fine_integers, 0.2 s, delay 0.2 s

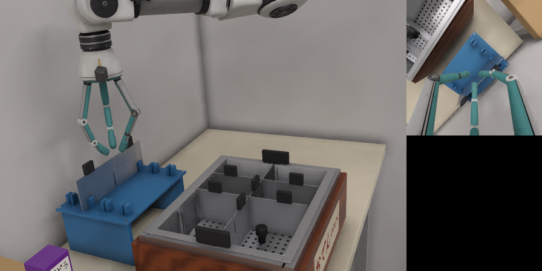R 691 -292 978, 0 0 -100, 97 -26 0, 23, tips 0 -18 199, 16 9 200, -15 10 199. Base. Camera 456 583 1325, 5 -93 -36, -100 -2 -9
69129,-29248,97831,24889,19127,24,2308,0,-1759,19941,1552,936,19988,-1538,955,19925,0,0,0

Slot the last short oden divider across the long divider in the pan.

72778,-30746,93010,26435,16889,-75,2310,0,-1797,19911,1548,922,19993,-1609,976,19886,-5,15,2
